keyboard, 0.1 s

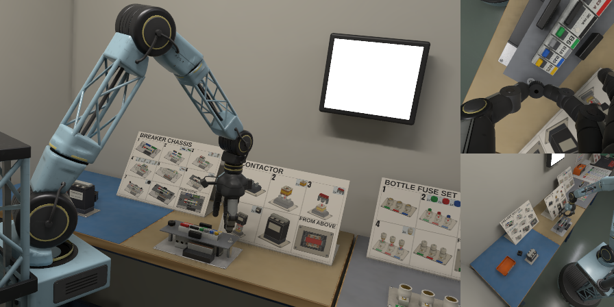R 53 561 1381, 2 100 2, -16 -2 99, 17, tips 0 -23 175, 30 94 176, 0 18 177, -30 94 177. Base. Camera 680, 2 23 97, 99 -11 0

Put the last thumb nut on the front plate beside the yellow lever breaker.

> d4 f3 s2 k1 x15
